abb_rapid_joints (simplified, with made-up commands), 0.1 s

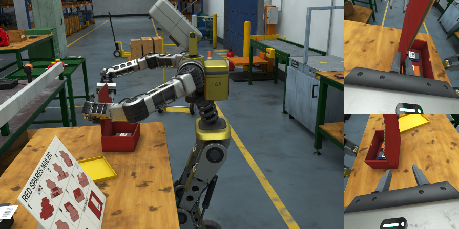R joints 85 44 -101 56 -29 79 -107, 532 -214 966, -11 81 -58, 97 21 11, 56. L joints 72 47 -85 88 138 -50 103, 484 69 965, 0 -88 -47, -100 1 0, 8. Torso joints 424. Base. Camera 35 1721 1514, 6 -95 -31, -100 -5 -3
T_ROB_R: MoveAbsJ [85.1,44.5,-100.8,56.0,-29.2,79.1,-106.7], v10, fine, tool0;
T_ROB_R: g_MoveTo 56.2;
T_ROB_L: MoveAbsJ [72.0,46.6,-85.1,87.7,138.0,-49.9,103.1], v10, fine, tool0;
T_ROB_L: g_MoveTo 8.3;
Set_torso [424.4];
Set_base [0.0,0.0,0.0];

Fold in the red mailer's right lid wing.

T_ROB_R: MoveAbsJ [82.4,45.8,-99.2,60.4,-25.3,71.9,-100.6], v200, fine, tool0;
T_ROB_L: MoveAbsJ [71.9,46.8,-85.0,87.8,138.0,-49.6,103.1], v20, fine, tool0;
T_ROB_L: g_MoveTo 0.0;
